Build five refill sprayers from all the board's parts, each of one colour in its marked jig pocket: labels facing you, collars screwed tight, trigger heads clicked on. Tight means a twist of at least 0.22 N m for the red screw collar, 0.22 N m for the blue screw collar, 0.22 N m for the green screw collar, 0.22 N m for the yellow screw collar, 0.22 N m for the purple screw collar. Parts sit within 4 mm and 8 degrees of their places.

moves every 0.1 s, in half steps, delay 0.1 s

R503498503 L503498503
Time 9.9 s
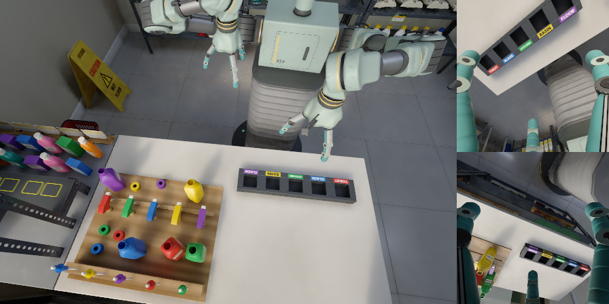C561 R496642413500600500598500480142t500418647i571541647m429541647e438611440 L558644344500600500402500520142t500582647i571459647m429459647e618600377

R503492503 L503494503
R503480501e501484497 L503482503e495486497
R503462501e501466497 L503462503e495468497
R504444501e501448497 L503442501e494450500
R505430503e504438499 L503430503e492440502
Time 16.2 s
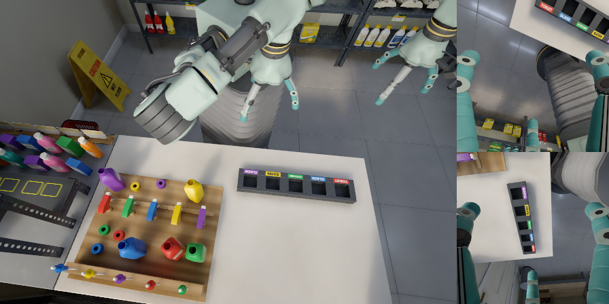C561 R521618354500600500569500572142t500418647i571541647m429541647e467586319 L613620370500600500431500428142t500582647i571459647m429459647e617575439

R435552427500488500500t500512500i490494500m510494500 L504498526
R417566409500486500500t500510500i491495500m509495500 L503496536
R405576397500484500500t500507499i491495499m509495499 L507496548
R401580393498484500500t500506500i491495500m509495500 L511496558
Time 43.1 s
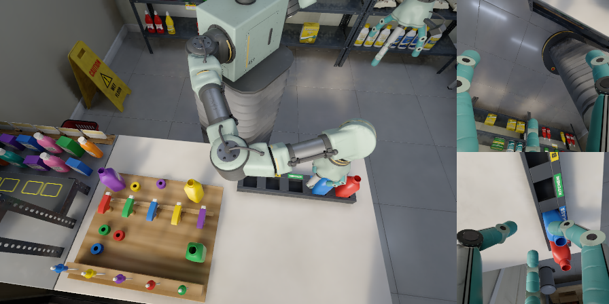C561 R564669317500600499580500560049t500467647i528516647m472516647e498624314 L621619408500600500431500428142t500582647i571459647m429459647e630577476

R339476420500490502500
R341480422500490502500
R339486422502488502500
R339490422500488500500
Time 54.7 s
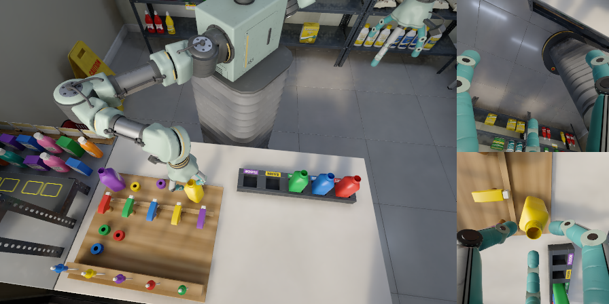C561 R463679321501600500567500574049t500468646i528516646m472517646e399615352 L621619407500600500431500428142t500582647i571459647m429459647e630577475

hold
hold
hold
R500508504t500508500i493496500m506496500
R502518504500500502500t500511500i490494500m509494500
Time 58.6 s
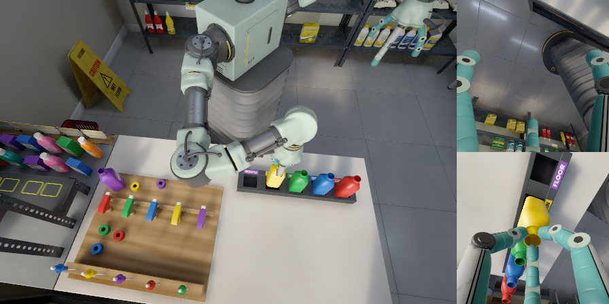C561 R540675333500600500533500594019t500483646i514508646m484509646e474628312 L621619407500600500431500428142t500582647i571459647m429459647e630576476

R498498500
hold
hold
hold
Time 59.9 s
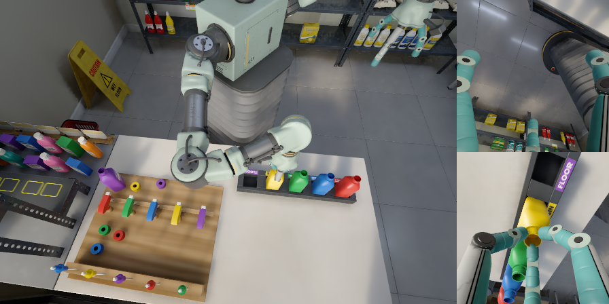C561 R540684332501600499532501595019t500484646i514509646m484509646e473634313 L621619407500600500431500428142t500582647i571459647m429459647e630576476

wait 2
Rt500504498i494498498m507497497
R500500502t500499500i499500500m501500500
Rt500498500i501501500m499501500
R498494502t500497500i502501500m498501500
R498466502t500497500i503502500m497502500
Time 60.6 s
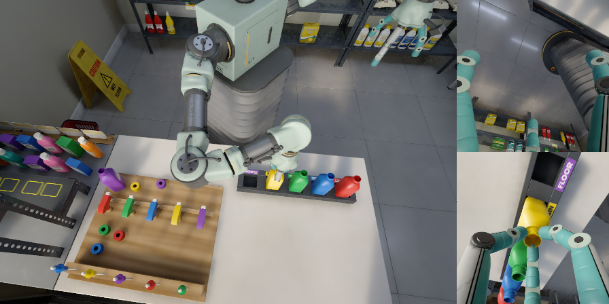C561 R540684332501600499532501595021t500482646i515509646m483510646e473634313 L621620407500600500431500428142t500582647i571459647m429459647e630576475

R490432502t500492500i508505500m493504500
R458406503500498500500t500487500i512507500m490506500
R416402505500496500500
R372428504500494500500
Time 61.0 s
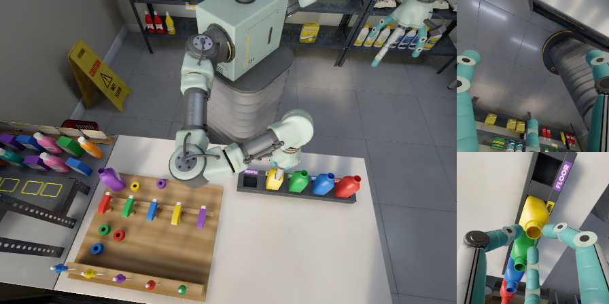C561 R539676332501600499532501595036t500474646i522513646m477513646e472629312 L621620407500600500431500428142t500582647i571459647m429459647e630576476

R342462504500492500500
R326490502500490500500
R320502501500490502500
R320502501500490502500
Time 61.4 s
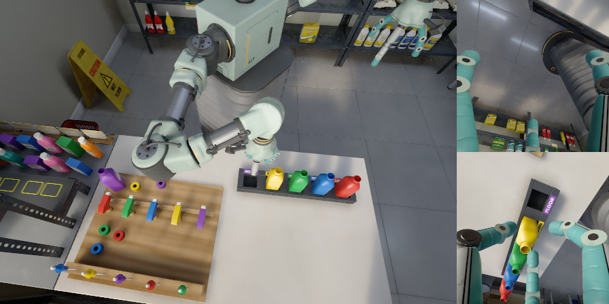C561 R516668332501600499528501596050t500467646i528517646m472516646e449623316 L621619407500600500431500428142t500582647i571459647m429459647e630576476

R322502504502490502500
R322502506502490502500
R322502506500490502500
R322502506500490502500e352458672
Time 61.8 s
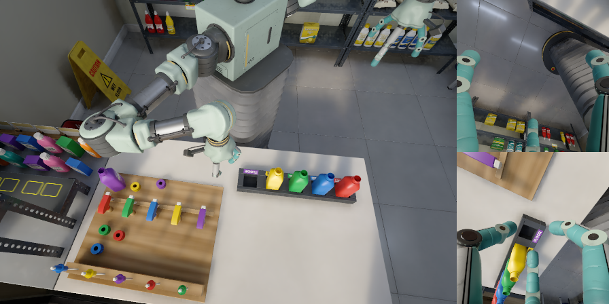C561 R487669332501600499522500597050t500467646i528517646m472516646e416619333 L621619407500600500431500428142t500582647i571459647m429459647e630576475

R322502506500490502500e371464682
R322502504500490500500
R322502503500490500500
R320502503500490502500
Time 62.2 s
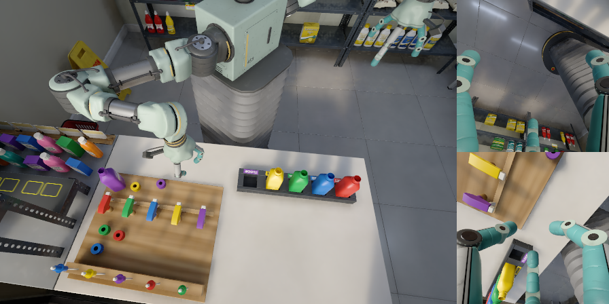C561 R458670332501600500517500599050t500467646i528517646m472516646e393612363 L621619407500600500431500428142t500582647i571459647m429459647e630576475

R320502503500490502500e464466648
R320502503498490502500e478470630
R322502504498490502500e489476606
R322502503498490502500e495478586
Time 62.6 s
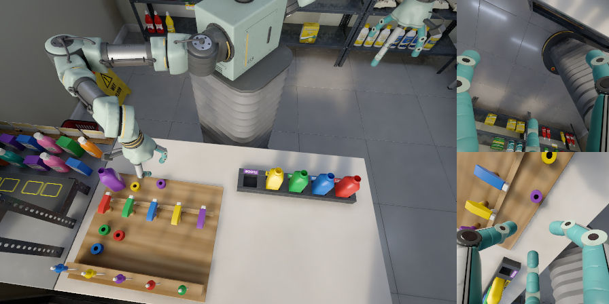C561 R428670332501600500511500599050t500467646i528517646m472516646e386607389 L621619407500600500431500428142t500582647i571459647m429459647e630576475

R322502504500490502500e499482562
R328504504500490502500
R342510504500492502500
R382526504498494502500
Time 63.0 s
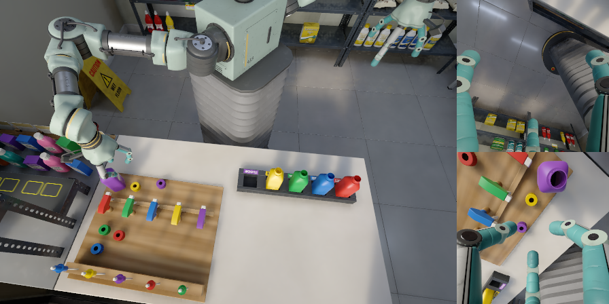C561 R399671332501600500506500600050t500467646i528517646m472516646e385603401 L621620407500600500431500428142t500582647i571459647m429459647e630577475

R424540505498496502500
R464536503
hold
R498506502
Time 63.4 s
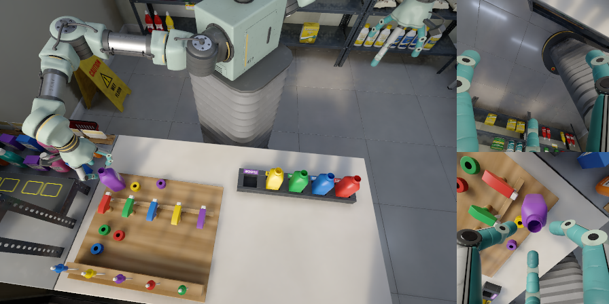C561 R383677333501600500503500600050t500467646i528517646m472516646e385605402 L621619407500600500431500428142t500582647i571459647m429459647e630577475

hold
hold
hold
R498508504t500507500i494496500m507496500
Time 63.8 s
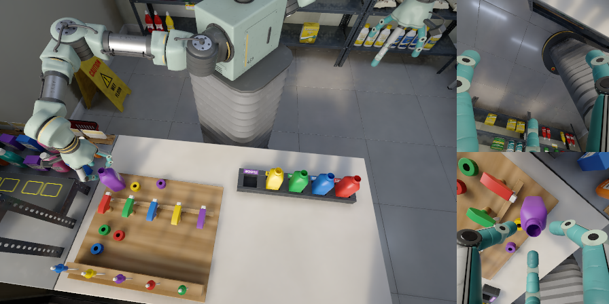C561 R383678333500600499503501600050t500467646i528517646m472516646e385606402 L621620407500600500431500428142t500582647i571459647m429459647e630577475

R498520504500498500500t500510500i491494500m510494500
R498528502t500510500i491494500m510494500
R498528502t500510501i490494500m510494500e496524496
R500522502t500501500i498499499m502499499
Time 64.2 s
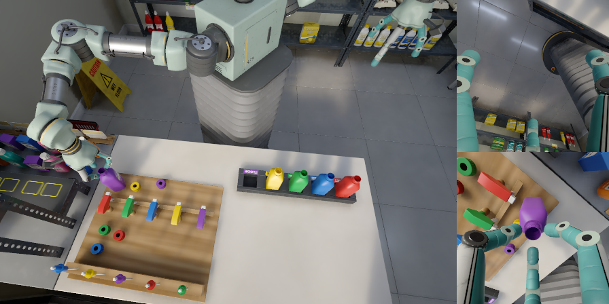C561 R383681333500600500502500600032t500476646i521512646m480512646e384607402 L621619407500600500431500428142t500582647i571459647m429459647e630577475

R500514504t500504498i493496497m507496497
R500508504t500509497i489494495m511494495
Rt500511497i488493495m513493495
Rt500509497m511494495
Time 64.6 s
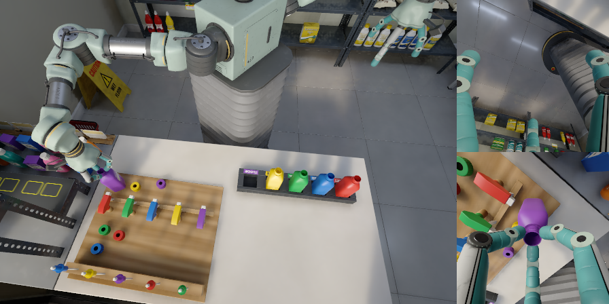C561 R383684333500600499502501600020t500481645i516509645m485508645e384610402 L621619407500600500431500428142t500582647i571459647m429459647e630576475

hold
Ri489493495
Rm510493495
R498502502
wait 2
R500502502
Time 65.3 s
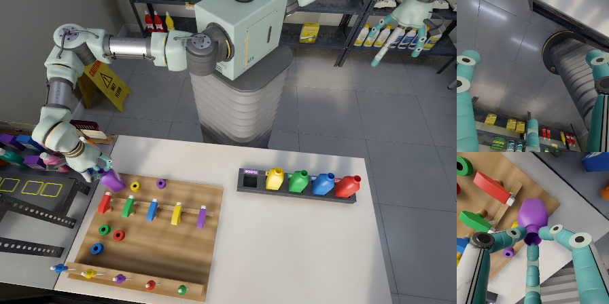C561 R383684333500600499502501600019t500482646i515509645m486508645e384610402 L621620407500600500431500428142t500582647i571459647m429459647e630576475

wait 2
R502466502502500500500
R512432502502498500500
R548402503500490500500
R590398505500482500500e510446506
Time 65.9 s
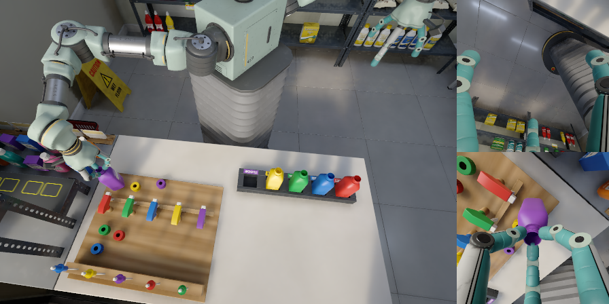C561 R384679332500600500502500600019t500482646i515509646m486508646e384607402 L621619407500600500431500428142t500582647i571459647m429459647e630576475

R636420508500472500500
R662446508500468500500
R676468508500464500500
R678480506500462498500e505500432
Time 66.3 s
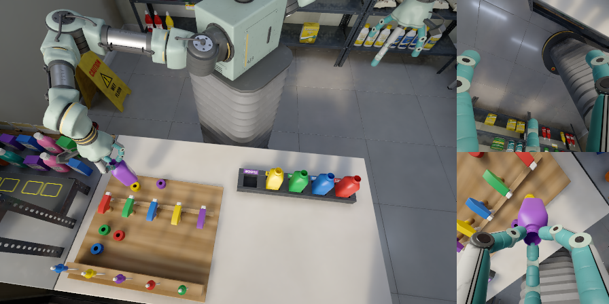C561 R405666333499600500487500599019t500482646i515509646m486508646e386599401 L621620407500600500431500428142t500582647i571459647m429459647e630577475

R680488507502462498500e505510410
R680494507500462498500e514516386
R682498509500462498500e526524360
R682504509500462498500e542534337
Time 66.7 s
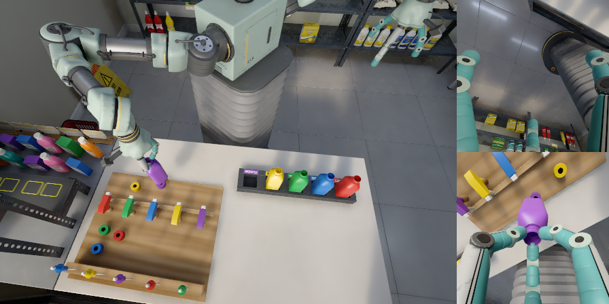C561 R434664333499600500466500594019t500482646i515509646m486508646e387600388 L621619407500600500431500428142t500582647i571459647m429459647e630576475

R682508509500462498500
R682514507500462498500
R682516507500462498500
R682520509500462498500
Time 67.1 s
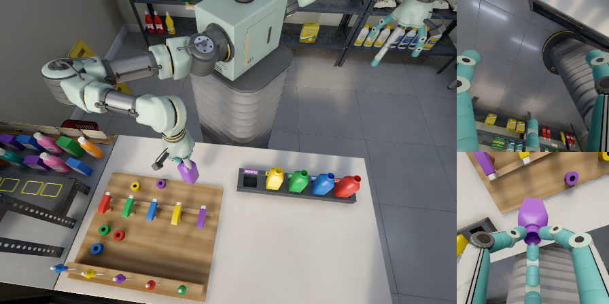C561 R464666334499600500447500585019t500482646i515509646m486508646e395605360 L621619407500600500431500428142t500582647i571459647m429459647e630576475

R682522509500462498500
R680524511500462498500
R674524510500464498500e700598371
R664524510500466500500i490493495m511494494
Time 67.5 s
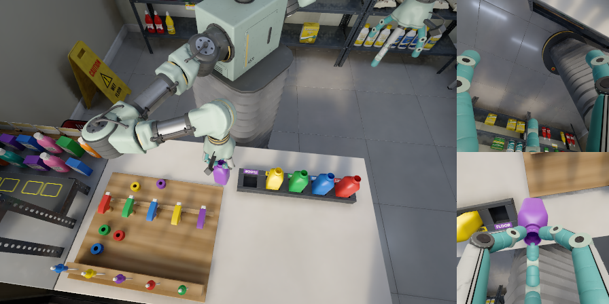C561 R493670334500600500430500571019t500482646i515509646m486508646e421621329 L621620407500600500431500428142t500582647i571459647m429459647e630576475

R638520508500472500500
R606516507500478500500
R564508505500486498500
hold
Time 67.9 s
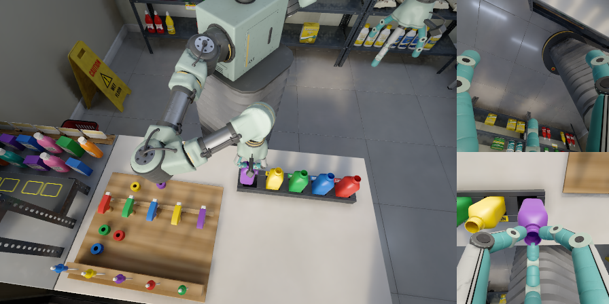C561 R516674335499600500420499560019t500482646i515509646m486508645e449631316 L622620407500600500431500428142t500582647i571459647m429459647e630576475

hold
R500498502
hold
hold
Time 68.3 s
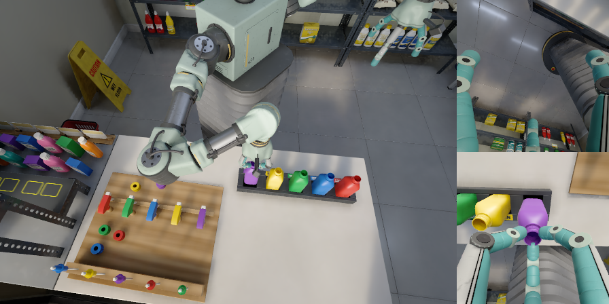C561 R518674335500600500418500558019t500482646i515509646m486508645e453632315 L621619407500600500431500428142t500582647i571459647m429459647e630576476

R500518504496500502500
R500538506492500502500
R498554506
R498554506
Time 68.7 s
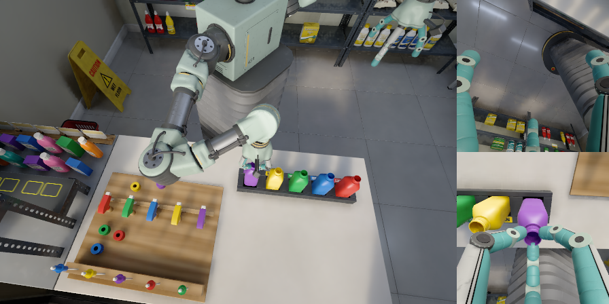C561 R518678336499600498418500558019t500482646i515509646m486508645e453633315 L621620407500600500431500428142t500582647i571459647m429459647e630576475

R498538504
hold
hold
hold
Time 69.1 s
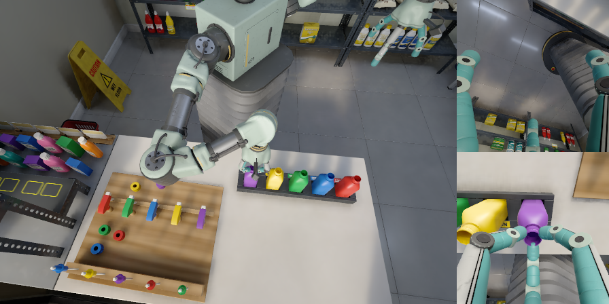C561 R518684336499600497418501558019t500482646i515509646m486508645e452637316 L621619407500600500431500428142t500582647i571459647m429459647e630576475

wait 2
Rt500504498i495496497m505497498
R498500502t500499500i499500500m500500501
Rt500499500i501501500m499501500
R498494502t500497500i502501500m498501500
R498466500t500497500i503502500m497502499
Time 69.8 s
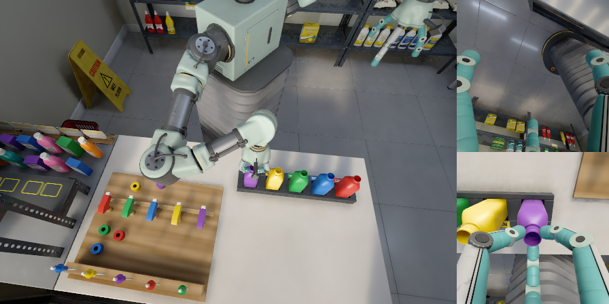C561 R518684336499600497418501558022t500480646i516510646m485509646e452637316 L621620407500600500431500428142t500582647i571459647m429459647e630576475

R492436494500508500500t500492500i508504500m492505500
R467424464500534498500t500491501i509505501m490505501
R437432431502564498500
R407456399504592496500m495503501
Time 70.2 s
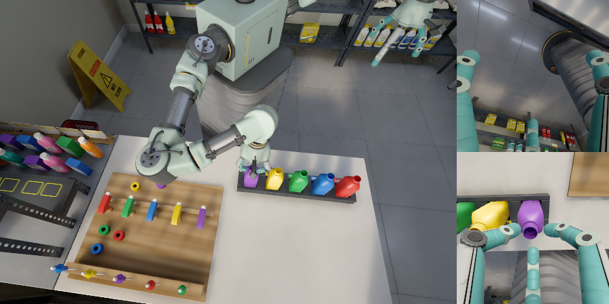C561 R515676333499600497424502565039t500472647i524514646m477514646e451633316 L621620407500600500431500428142t500582647i571459647m429459647e630576475

R392476380504608494500
R384488372502616492500t500499500i501501500m498501500
R384494370502618492500
R384494370500618494500
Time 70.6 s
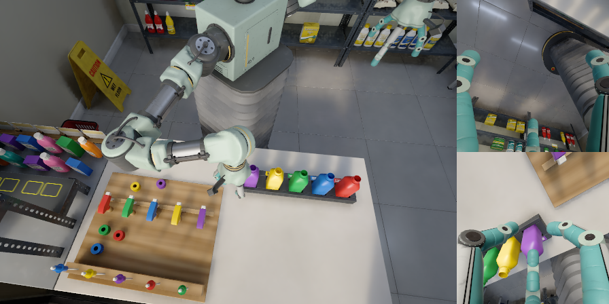C561 R498672313502600500474501597045t500469647i526515647m474516646e431627323 L621619407500600500431500428142t500582647i571459647m429459647e630576476

R386494370498618494500
R386494370496618494500
R384494372496618494500
R384494372494618494500
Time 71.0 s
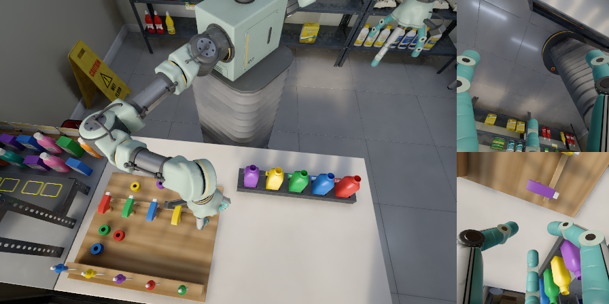C561 R480671292505600497540500592046t500469647i527515647m473516646e419621331 L621619407500600500431500428142t500582647i571459647m429459647e630576475

R384494372494618494500
R386494372492618496500
R388494374492616498500
R392496378492612498500
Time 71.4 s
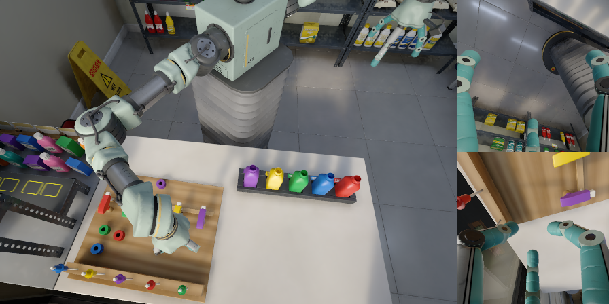C561 R461671270505600492588500547046t500469647i527516647m473516646e417619333 L621619407500600500431500428142t500582647i571459647m429459647e630576475

R402496387492606500500
R417496407494588500500
R439496429494568502500
R465496460496542502500
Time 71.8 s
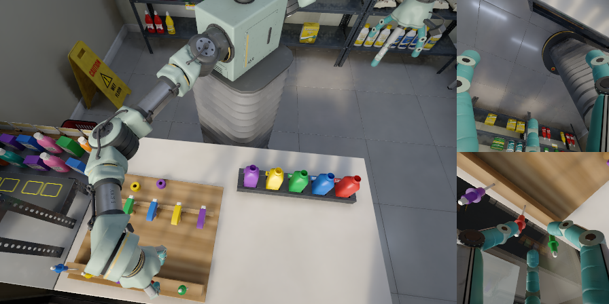C561 R444671251500599487600499492046t500469647i527516647m473516646e424624327 L621619407500600500431500428142t500582647i571459647m429459647e630576476

R484496482
hold
hold
hold
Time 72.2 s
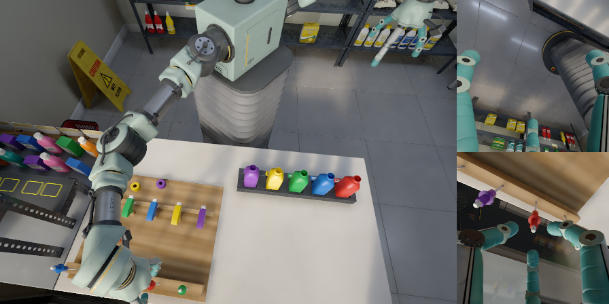C561 R441671247497599486598500478046t500469647i527516647m473516646e429625324 L621619407500600500431500428142t500582647i571459647m429459647e630576476

hold
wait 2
R504496506
hold
hold
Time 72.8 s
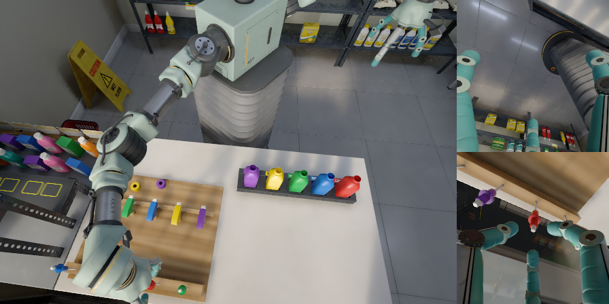C561 R441671247497599486598500479046t500469647i527516647m473516646e429625324 L621619407500600500431500428142t500582647i571459647m429459647e630576476

hold
hold
R500516500t500509500i493496500m507496500
R498534498t500513500i490494500m510494500
R498548496t500513500i489494500m510494500
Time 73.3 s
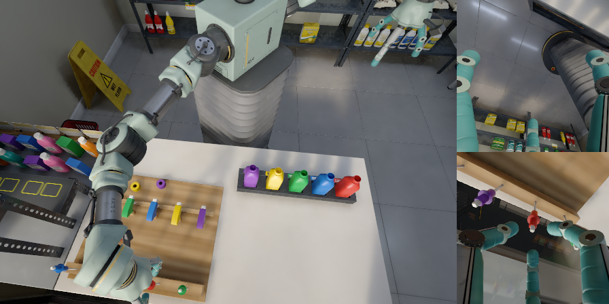C561 R441671247497599486598500479043t500471647i526515647m474515646e429625324 L621619407500600500431500428142t500582647i571459647m429459647e630576476

R498546496500500498500t500513500i489494500m510494500
R500538498t500506500i493496500m510495500
R500526500t500505500i495497500m505497500
R500514502500500500500t500502499
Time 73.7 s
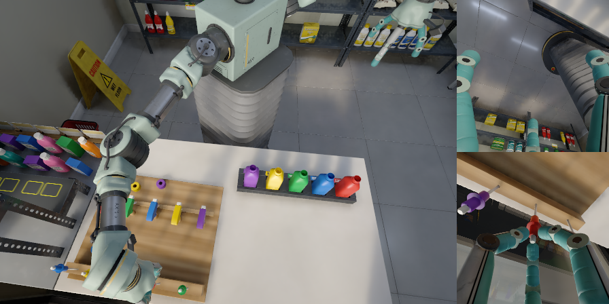C561 R441679246497599486598500479014t500487647i513508647m486508647e430628324 L621619407500600500431500428142t500582647i571459647m429459647e630576476

R500506502t500505498i495497497m504498497
Rt500508496i491494494m509495495
Rt500507497i492495495m508496495
hold
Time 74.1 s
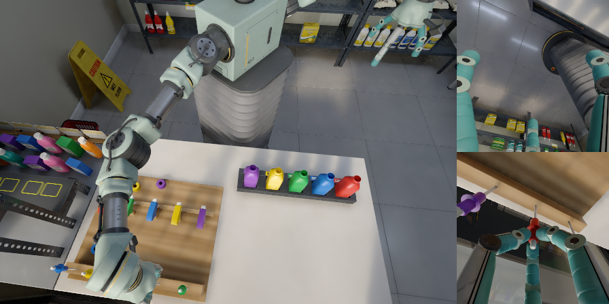C561 R441681246497599486598500479010t500489647i511507646m488507646e431629323 L621619407500600500431500428142t500582647i571459647m429459647e630576476

hold
Ri491495496m508496496
R500500504t500507497i490494495m510495495
Rt500508496i489494494m511494494
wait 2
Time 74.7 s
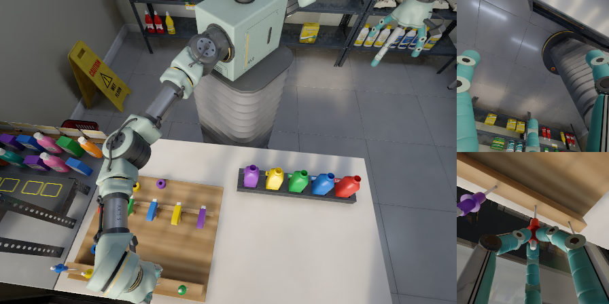C561 R441681246497599486598500479009t500489646i511507646m488507646e431629323 L621619407500600500431500428142t500582647i571459647m429459647e630576476

R500462504
R502424504
R510376508500498500500t500506497i491495495m509496495
R526352518500494500500t500505497i493496496m508497496
R563360537500486500500t500506497i492495496m509496496e510446494 Le500500492
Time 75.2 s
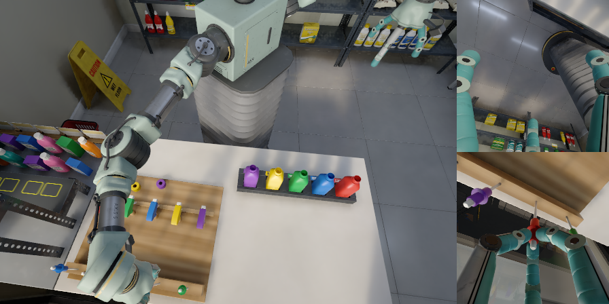C561 R442672245497599487598500479009t500489646i511507646m488507646e432626323 L621619407500600500431500428142t500582647i571459647m429459647e630576476

R603388555500478500500t500507497i490495495e504454500
R635424570500470500500t500508497i488494494m510494495e502464500
R651448578502468500500e514474492
R659460580502466500500e526476488
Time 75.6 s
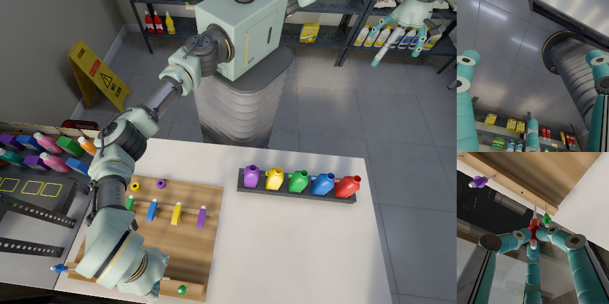C561 R455653252499599486599500489009t500489646i511507646m489507646e432618323 L621619407500600500431500428142t500582647i571459647m429459647e630576476

R663464582502464500500t500508496e538476483
R663466582502464500500e550472479
R663466584502464500500e566470473
R663470584502464500500e578468471
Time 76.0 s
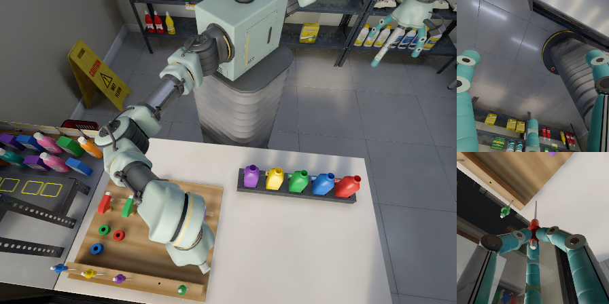C561 R485646266501599486599501511009t500490646i511507646m488507646e438612320 L621619407500600500431500428142t500582647i571459647m429459647e630576475

R663472584502464500500t500506497i490495495m509495496e588470471
R663476582502464500500t500505497i491496495m508496496
R663478582502464500500m507496496
R663484582502464500500
